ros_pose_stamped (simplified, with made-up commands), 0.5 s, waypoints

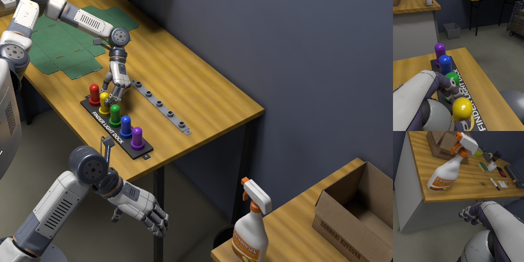R 565 -268 306, 0 0 -100, 100 0 0, 96, tips 15 -12 123, 21 106 124, 4 106 125, -13 107 122, -28 104 102. L 303 421 77, -41 -39 -82, -69 73 0, 26, tips 14 -24 124, 24 -65 126, 7 -66 125, -10 -43 56, -22 -42 51. Base. Camera 747 -1085 1393, -5 73 -69, 99 12 5
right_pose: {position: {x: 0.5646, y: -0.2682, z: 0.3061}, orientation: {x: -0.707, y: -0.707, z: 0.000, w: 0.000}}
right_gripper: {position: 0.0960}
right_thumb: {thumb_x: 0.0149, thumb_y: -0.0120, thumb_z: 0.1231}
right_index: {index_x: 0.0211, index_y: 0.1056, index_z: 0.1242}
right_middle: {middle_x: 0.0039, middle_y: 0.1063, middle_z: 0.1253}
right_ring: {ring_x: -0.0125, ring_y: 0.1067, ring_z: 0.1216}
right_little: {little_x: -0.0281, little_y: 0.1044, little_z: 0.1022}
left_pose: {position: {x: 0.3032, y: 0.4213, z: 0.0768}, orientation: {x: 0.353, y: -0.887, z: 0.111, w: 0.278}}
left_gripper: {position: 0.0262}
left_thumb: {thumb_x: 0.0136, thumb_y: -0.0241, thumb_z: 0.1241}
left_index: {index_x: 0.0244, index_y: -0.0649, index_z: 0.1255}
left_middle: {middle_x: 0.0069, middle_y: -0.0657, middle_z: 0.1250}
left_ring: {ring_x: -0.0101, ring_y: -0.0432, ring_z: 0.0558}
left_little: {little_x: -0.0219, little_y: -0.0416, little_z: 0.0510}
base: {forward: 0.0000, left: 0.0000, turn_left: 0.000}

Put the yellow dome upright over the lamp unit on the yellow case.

right_pose: {position: {x: 0.5646, y: -0.2678, z: 0.3066}, orientation: {x: -0.707, y: -0.707, z: 0.000, w: 0.000}}
left_pose: {position: {x: 0.3039, y: 0.4205, z: 0.1010}, orientation: {x: 0.352, y: -0.887, z: 0.111, w: 0.278}}
left_gripper: {position: 0.0123}
left_thumb: {thumb_x: 0.0175, thumb_y: -0.0500, thumb_z: 0.1160}
left_index: {index_x: 0.0215, index_y: -0.0504, index_z: 0.1206}
left_middle: {middle_x: 0.0063, middle_y: -0.0563, middle_z: 0.1216}
left_ring: {ring_x: -0.0102, ring_y: -0.0435, ring_z: 0.0556}
left_little: {little_x: -0.0215, little_y: -0.0416, little_z: 0.0510}
base: {forward: 0.0001, left: 0.0000, turn_left: 0.000}
